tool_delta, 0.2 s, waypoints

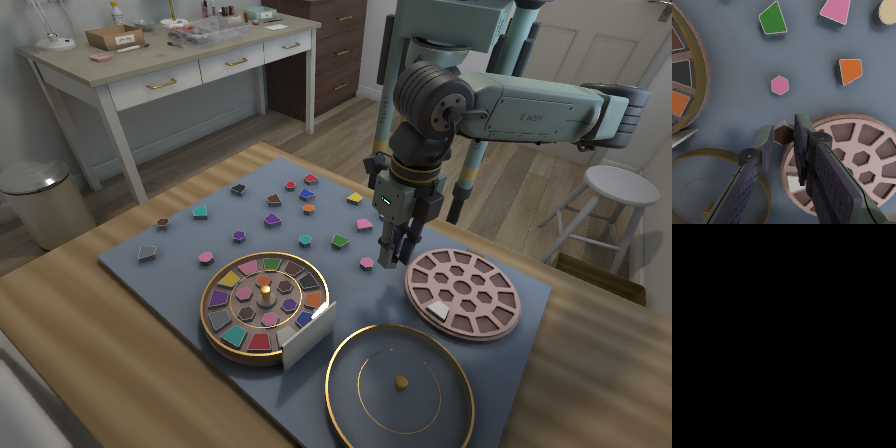R 116 394 387, 0 100 -1, 80 1 60, 21. Base. Camera 1257, 4 66 75, 100 -7 0

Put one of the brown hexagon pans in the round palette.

R466549509499500510494 B500500500
